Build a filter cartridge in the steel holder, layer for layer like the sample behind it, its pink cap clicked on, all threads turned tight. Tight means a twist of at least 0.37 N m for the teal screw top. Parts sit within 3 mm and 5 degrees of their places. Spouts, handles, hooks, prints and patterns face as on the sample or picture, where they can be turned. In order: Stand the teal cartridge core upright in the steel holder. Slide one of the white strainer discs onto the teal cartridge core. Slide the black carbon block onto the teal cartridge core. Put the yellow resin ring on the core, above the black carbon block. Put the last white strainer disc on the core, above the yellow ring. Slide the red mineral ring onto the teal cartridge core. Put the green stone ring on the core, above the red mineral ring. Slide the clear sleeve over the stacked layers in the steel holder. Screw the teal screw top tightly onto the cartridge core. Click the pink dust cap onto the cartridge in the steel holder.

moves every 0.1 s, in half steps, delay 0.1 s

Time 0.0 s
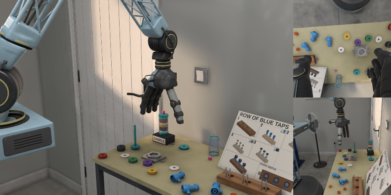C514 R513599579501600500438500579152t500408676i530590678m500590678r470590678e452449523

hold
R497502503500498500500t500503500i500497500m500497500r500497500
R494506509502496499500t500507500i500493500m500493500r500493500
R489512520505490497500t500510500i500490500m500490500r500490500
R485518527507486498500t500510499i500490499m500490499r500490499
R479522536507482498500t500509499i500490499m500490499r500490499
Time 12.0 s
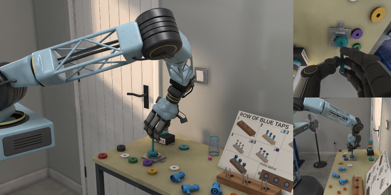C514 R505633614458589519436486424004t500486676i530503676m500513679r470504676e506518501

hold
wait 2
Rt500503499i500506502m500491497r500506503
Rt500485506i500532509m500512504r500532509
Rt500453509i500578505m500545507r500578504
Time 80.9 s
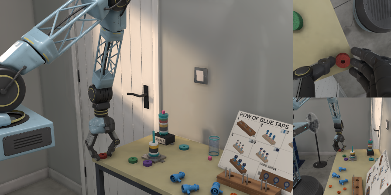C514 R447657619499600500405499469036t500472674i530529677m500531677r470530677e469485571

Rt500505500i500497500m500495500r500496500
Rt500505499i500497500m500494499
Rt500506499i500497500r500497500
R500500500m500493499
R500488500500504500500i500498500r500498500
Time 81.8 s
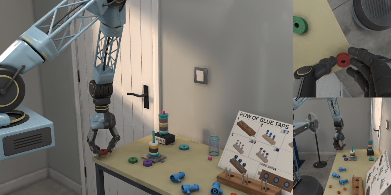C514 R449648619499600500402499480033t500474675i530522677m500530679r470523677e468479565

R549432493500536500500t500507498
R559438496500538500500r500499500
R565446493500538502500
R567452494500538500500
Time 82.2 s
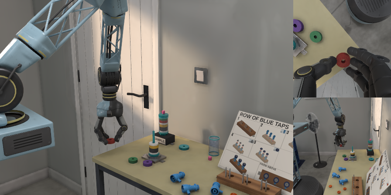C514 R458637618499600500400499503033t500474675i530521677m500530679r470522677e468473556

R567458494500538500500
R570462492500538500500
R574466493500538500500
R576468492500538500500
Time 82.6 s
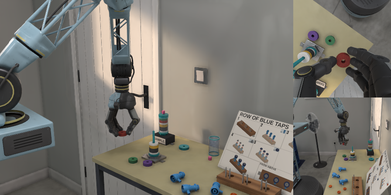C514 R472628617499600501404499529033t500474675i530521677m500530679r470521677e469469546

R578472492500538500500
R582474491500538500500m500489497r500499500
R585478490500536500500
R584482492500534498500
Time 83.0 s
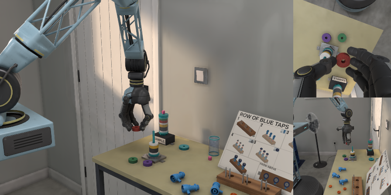C514 R490622615499600501417498555033t500474675i530521677m500530679r470521677e471468539

R580488493500530498500
R561498494500518500500
R542506496500508500500
hold
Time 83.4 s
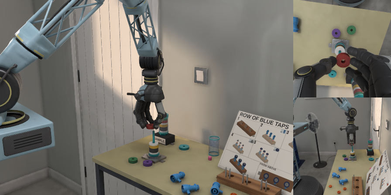C514 R502621614499600501425498566033t500474675i530521677m500530679r470521677e473469537

R506500501
hold
hold
hold
R499508496e507506498
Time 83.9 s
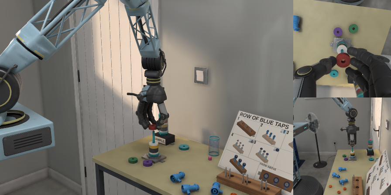C514 R504621614499600502426498567033t500474675i530521677m500530679r470521677e475470537

R499518494e510512500
R501530494e513516507
R500536498e513520513
R500548502e516526520
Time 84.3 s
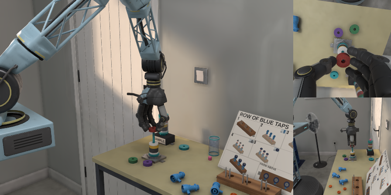C514 R504625613499600501426498567033t500474675i530521677m500530679r470521677e476472537

R500556500e519532523
R500552498e518530521
R500538500e513522515
R498520500e506512510
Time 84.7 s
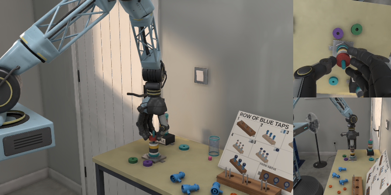C514 R504635613499600501426498567033t500474675i530521677m500530679r470521677e480478541

hold
hold
hold
hold
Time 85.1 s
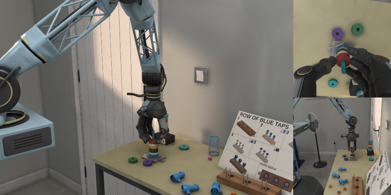C514 R504637613499600501426499567032t500474675i530521677m500530679r470521677e480479543

Rt500503499m500494499
Rt500499500m500499500
Ri500501500m500501500r500501500
hold
Rt500499500i500502500m500501500r500502500
Ri500502500m500501500r500502500
Rt500495500i500506500m500505499r500506500
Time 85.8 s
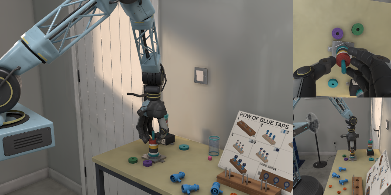C514 R504637613499600501426499567036t500473675i530522677m500532679r470521677e480479543

Rt500491500i500511500m500507499r500511500
Rt500490500i500512501r500512501
Ri500509501m500503500r500509501
Rm500499500
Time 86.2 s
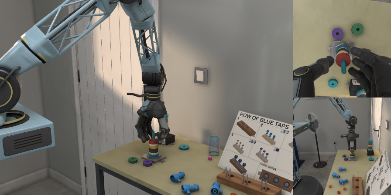C514 R504637613499600501426498567049t500465675i530531677m500538678r470531677e480479543

hold
hold
Ri500501500m500499500r500501500
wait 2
R491502496500506500500t500498501i500502500m500501500r500502500
R477506492500512500500
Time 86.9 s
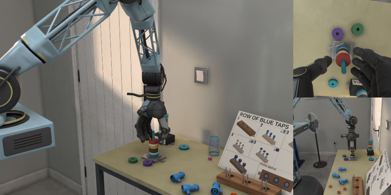C514 R504637613499600501426498567052t500462675i530536678m500537678r470536678e480479543

R458510488500520500500t500499500
R446514483500528500500
R437520479500536500500
R437522479500538500500
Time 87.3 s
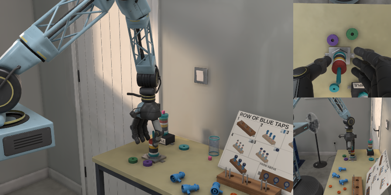C514 R497639611499600502435498576054t500460676i530538678m500538678r470537678e477476546

R437526481500538500500
R443528482498534500500
R458528488498524500500
R473524491500514500500
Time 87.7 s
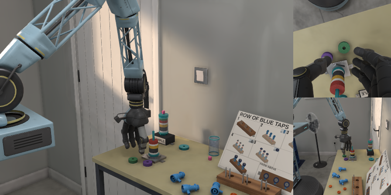C514 R484645607500600502459498591054t500460676i530538678m500538678r470538678e468473557

R489516495
hold
hold
hold
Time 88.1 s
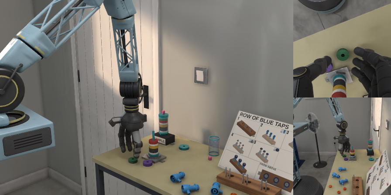C514 R481648606500600502463498593054t500460676i530538678m500538678r470538678e467474559

hold
R498510500
R498522500
R498532500500502502500
R500536500t500501500i500498500m500498500r500498500
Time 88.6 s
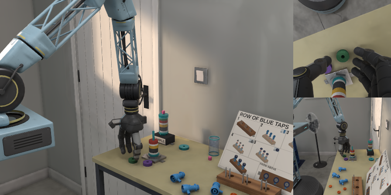C514 R481651606500600502462498593054t500460676i530538678m500538678r470538678e468475560

R500534498i500499500m500499500r500499500
R500526500t500504500i500498500m500498500r500498500
Rt500501500m500498500
R500504500i500499500m500499500r500499500
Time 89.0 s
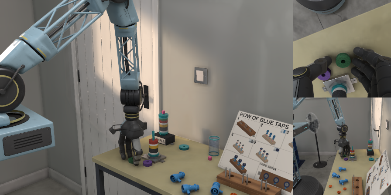C514 R481656606500600502463498593051t500462676i530536678m500536678r470536678e470480564

Rt500503500i500498500m500498500r500498500
Rt500506499i500497499m500496499r500497499
Rt500509498i500495499m500495499r500496499
Rm500495499r500496499
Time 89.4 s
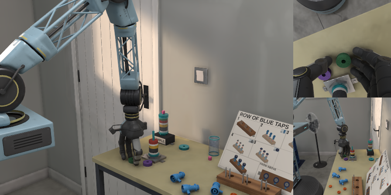C514 R481656606500600501463499593044t500465675i530533677m500533678r470533677e469480565

R500502502t500508499i500496500r500496500
Ri500497500m500497500r500496500
Rt500505500i500497500m500496500
Ri500497500m500495500r500497500
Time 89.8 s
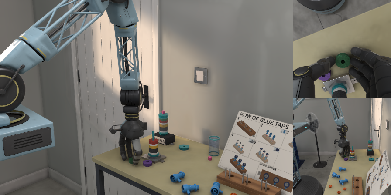C514 R481657606500600502463498593038t500470674i530529677m500531678r470529677e470480564

Rt500505499i500497500m500494499r500497500
R500500500m500493499
R500486502500498500500t500505499i500498500r500498500
R500468502i500498500m500493499
R503438503500496500500t500506499r500499500
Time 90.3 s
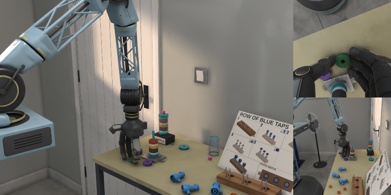C514 R481655606500600502462498593036t500471674i530526677m500531678r470526677e470480564

R510416502500496500500m500492498r500499500
R521396505500494500500i500499500r500498500
R531390509500492500500i500499500m500491498
R548394516500492500500t500506499
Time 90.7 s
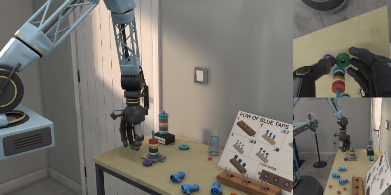C514 R484638607500600502459498591036t500472675i530525677m500531678r470524677e466470554

R563406519500492502500i500499500
R576432525500494502500
R582458526500494502500
R565490522e535528490
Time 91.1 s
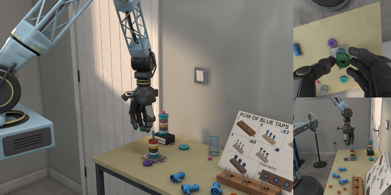C514 R496621611500600502455498589035t500472675i530524677m500531678r470524677e466464541

R544510515500498500500
R517514506
hold
R500500500
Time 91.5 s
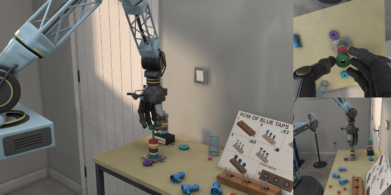C514 R504622614499600502453498589035t500472675i530524677m500531678r470524677e471469540

hold
hold
R498508500
R497516497
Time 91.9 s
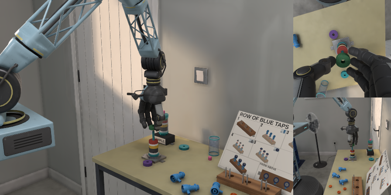C514 R504622613499600502454498589035t500472675i530524677m500531678r470524677e471468540

R497524497
R499528498
R500536500
R502544500
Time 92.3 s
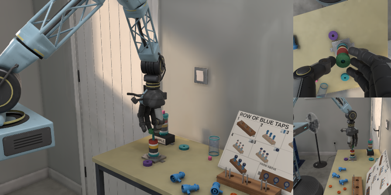C514 R503627613499600502454498589035t500472675i530524677m500531678r470524677e473470542

R500540500
R500530500
R500514500
hold
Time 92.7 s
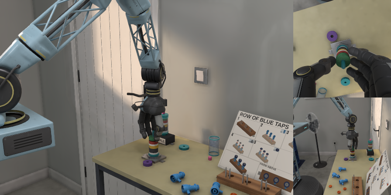C514 R504634613499600502454498589035t500472675i530524677m500531678r470524677e476475546

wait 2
Rt500503499m500495499
Rt500501500m500499500
Rt500499500i500501500m500501500r500501500
Rt500499500
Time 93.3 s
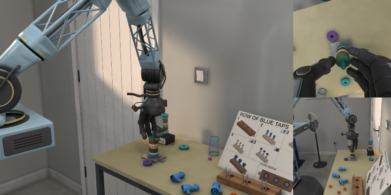C514 R504634613499600502454498589037t500472675i530524677m500532679r470524677e476475546

Rt500499500i500502500m500501500r500502500
Rt500498500i500502500r500502500
Rt500495500i500506500m500505500r500506500
Rt500492500i500510500m500507499r500510500
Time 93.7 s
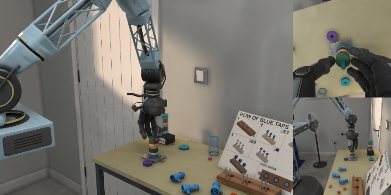C514 R504634613499600502454498589041t500469675i530526677m500534679r470526677e476475546

Ri500509501m500505500r500509501
Rt500495501i500506501m500501500r500506501
Ri500503501m500498500r500503501
Rt500498500
Rt500499500
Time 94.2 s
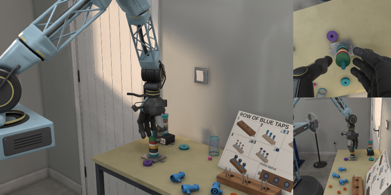C514 R504634613499600502454498589052t500462676i530535678m500537678r470536678e476475546

Ri500501500r500501500
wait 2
R500488500t500497500i500503500m500502500r500503500
R506472499t500493500i500507500m500506500r500506500
R522452501i500506500r500506500
R544442504
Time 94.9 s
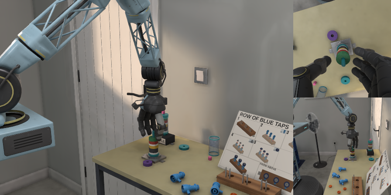C514 R504631613500600502453498589058t500458676i530540678m500540678r470540678e475474545

R572444509t500498500
R592454512500502500500
R604470511
R610480512502502500500
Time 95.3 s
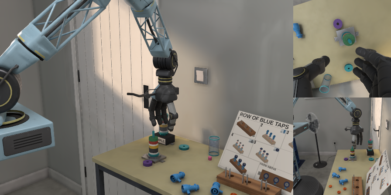C514 R519620615500600502454498589063t500456676i530542678m500542678r470542678e476473540

R610492512
R612500513
R610510514500502498500e546568507
R610516514
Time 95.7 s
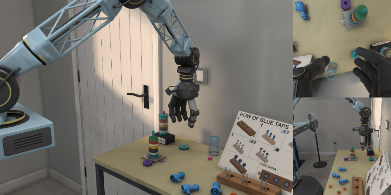C514 R544619618499600502455497589064t500456676i530542678m500543678r470542678e487487539

R610524514
R606528513
R594536512502502499500
R576542510
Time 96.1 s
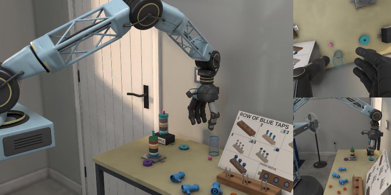C514 R565624621498600503456497590064t500456676i530542678m500543678r470542678e495504543

R550540506
R526532504
R510518502
hold
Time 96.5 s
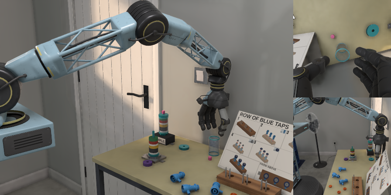C514 R572630622499600503456497590064t500456676i530542678m500543678r470542678e498512545

hold
hold
hold
R500514500
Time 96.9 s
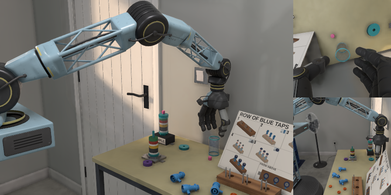C514 R572631622499600503456497590064t500456676i530542678m500543678r470542678e498513546

R500528502
R498546501
R498550501t500502500i500498500m500498500r500498500
R498546500t500501500i500499500m500499500r500499500
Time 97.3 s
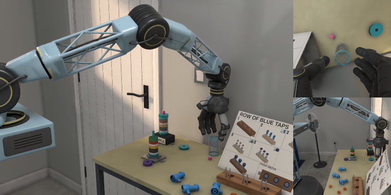C514 R572637622499600503456497590063t500456676i530542678m500543678r470542678e499515546

R500534500t500504500i500498500m500498500r500498500
R500516500t500501500
R500506500i500499500m500499500r500499500
Rt500504500i500498500m500498500r500498500
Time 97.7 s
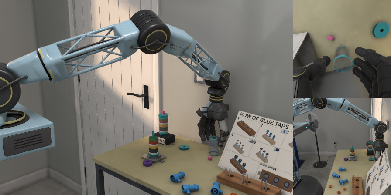C514 R572643622499600503456497590060t500458676i530541678m500541678r470541678e500520548

Rt500502500
Rt500505500i500495500m500495500r500495500
Rt500507500i500492500m500492500r500492500
Rt500510500i500490500m500490500r500490500
Rt500501500i500499500m500498500r500498500
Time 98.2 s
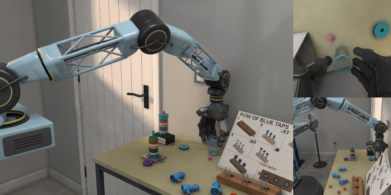C514 R572643622499600503456497590048t500463676i530535678m500535678r470535678e500520548

Rt500503499i500499499m500498499r500499499
Rt500505498i500499499m500497498r500499499
hold
Rt500506499i500498500m500496499r500498500
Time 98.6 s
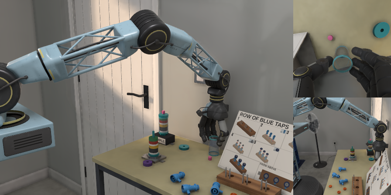C514 R572643622499600503456497590045t500466675i530532678m500534678r470531677e500520548

Rt500504499m500495499
hold
Ri500499500m500494499
Rt500504499
hold
R494494499500498500500
R486482499500494500500
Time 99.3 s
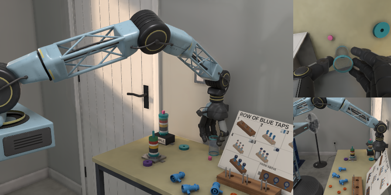C514 R572643622499600503456497590044t500467675i530530678m500535678r470530677e500520548

R470468497500486500500
R452454495500476500500
R434446492498468500500
R424442490498464500500e479426466
